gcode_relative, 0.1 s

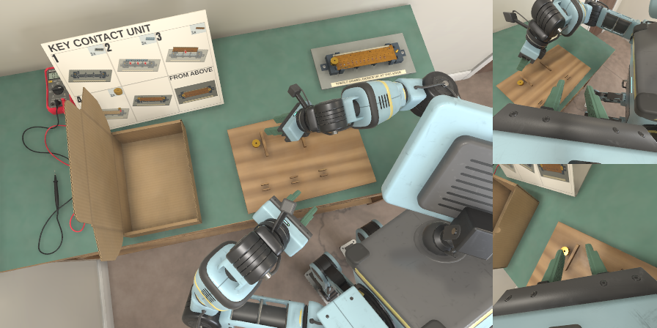R 601 86 91, 47 40 -79, 36 -90 -24, 40. L 367 185 267, 14 -78 -61, -98 -18 0, 40. Base. Camera 352 355 1049, 20 -14 -97, -55 -83 1

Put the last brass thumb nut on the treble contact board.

T1 G91 G1 X-2.5 Y12.4 Z-2.1 A-1.9 B-3.5 C4.1 S40.3
